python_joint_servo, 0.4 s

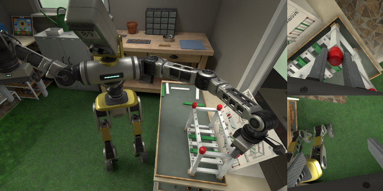R joints 20 128 16 117 -39 103 -148, 247 -319 474, 0 0 -100, 0 -100 0, 110. L joints 93 48 -86 46 87 -96 -164, 548 462 253, 0 0 -100, 31 -95 0, 26. Torso joints 438. Base. Camera 767 19 844, -74 16 -66, 22 97 -1
right.servo_j([0.349, 2.231, 0.286, 2.040, -0.683, 1.791, -2.589])
right.gripper.move(0.110)
left.servo_j([1.618, 0.843, -1.498, 0.808, 1.516, -1.672, -2.865])
left.gripper.move(0.026)
torso.move(0.438)
base.move(0.000, 0.000, 0.000)

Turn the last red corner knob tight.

right.servo_j([0.350, 2.228, 0.284, 2.045, -0.685, 1.788, -2.587])
left.servo_j([1.617, 0.852, -1.505, 0.822, 1.525, -1.662, -2.214])
left.gripper.move(0.041)
torso.move(0.440)
